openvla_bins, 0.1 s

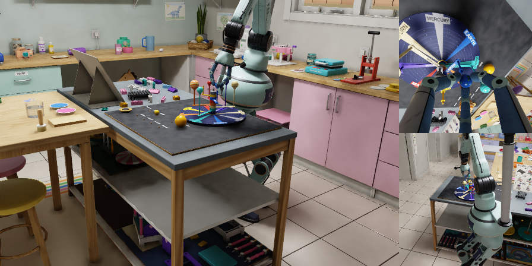R 85 -226 1776, -29 94 17, -80 -14 -59, 21, tips 0 -18 146, 16 9 146, -16 9 146. Base. Camera 1331, 2 -94 -34

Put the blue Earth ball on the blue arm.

128 131 129 127 129 127 10 128 128 128 128 128 128 128 128 128 128 128 128
